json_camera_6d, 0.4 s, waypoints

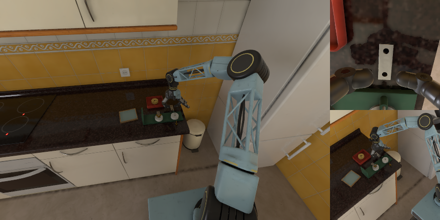R 58 -25 1088, 0 71 70, 99 -11 11, 31, tips 0 -28 158, 30 119 162, 0 26 160, -30 123 159. Camera 764, 0 -72 -69
{"arm": {"position": [0.058, -0.025, 1.088], "rotation": [-0.152, -0.692, 0.706, 0.988, -0.106, 0.110], "gripper": 0.031, "thumb": [0.000, -0.028, 0.158], "index": [0.030, 0.119, 0.162], "middle": [0.000, 0.026, 0.160], "ring": [-0.030, 0.123, 0.159]}}

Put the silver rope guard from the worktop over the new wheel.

{"arm": {"position": [0.060, -0.010, 1.103], "rotation": [-0.149, -0.689, 0.710, 0.989, -0.103, 0.108], "gripper": 0.030, "thumb": [0.000, -0.028, 0.158], "index": [0.030, 0.125, 0.157], "middle": [0.000, 0.026, 0.160], "ring": [-0.030, 0.125, 0.157]}}
